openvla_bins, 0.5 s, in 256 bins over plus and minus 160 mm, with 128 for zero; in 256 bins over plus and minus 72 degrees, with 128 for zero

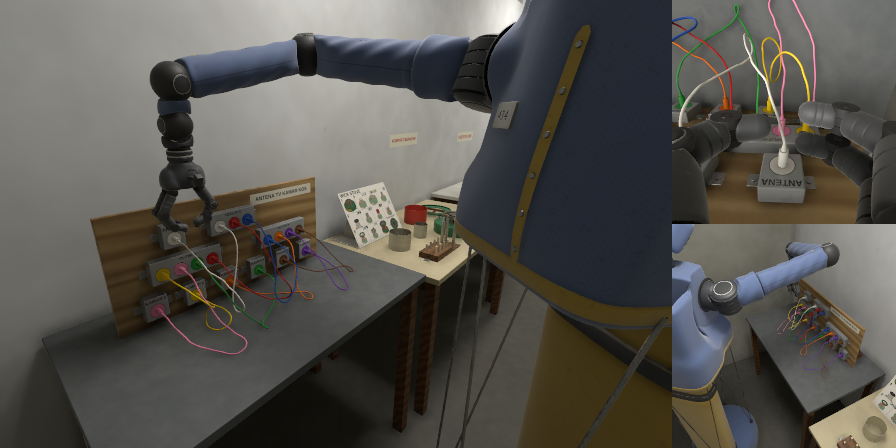R -392 9 886, -3 94 35, -67 24 -70, 22, tips 0 -23 159, 15 22 160, -15 21 160. Base. Camera 610, 0 -95 -31

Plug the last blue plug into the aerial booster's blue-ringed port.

97 141 158 128 128 128 37 128 128 128 128 128 128 128 128 128 128 128 128
